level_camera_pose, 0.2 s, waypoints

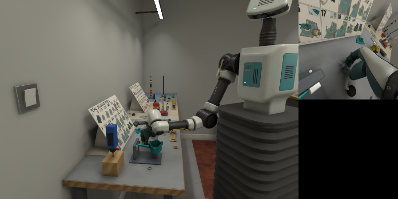R -34 484 984, -1 100 3, -39 -3 92, 9, tips 15 34 124, 24 60 125, 7 57 125, -10 41 58, -21 39 53. Base. Camera 1300, 0 21 98, 100 2 0
R492621496499600503461497592009t500500500i500500500m500500500r500500500l500500500 B500500500

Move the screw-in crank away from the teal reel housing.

R490617496498600503460496591000t503525490i498488496m498487494r500501498l500501499
